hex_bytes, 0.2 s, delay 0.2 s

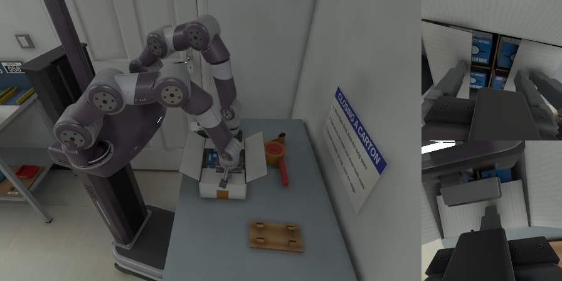R 44 756 656, 2 94 34, 100 1 -8, 0. L 55 738 754, 0 100 1, -8 1 -100, 94. Base. Camera 868, -2 66 75, 100 4 0

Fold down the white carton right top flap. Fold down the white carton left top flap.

800800800800800800FFF7FB80B852800800800015800800800
